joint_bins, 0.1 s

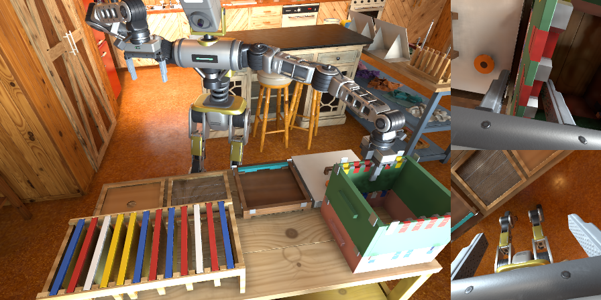R joints 134 31 -103 96 -52 97 -117, 388 -110 489, 0 0 -100, 0 -100 0, 110. L joints 72 69 -75 35 87 -84 -102, 392 675 199, -1 1 -100, 92 39 0, 44. Torso joints 435. Base. Camera 1137 387 821, -75 -23 -62, -26 96 -4

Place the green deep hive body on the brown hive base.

128 128 128 128 128 128 128 255 125 127 128 126 129 131 127 102 128 128 128 128
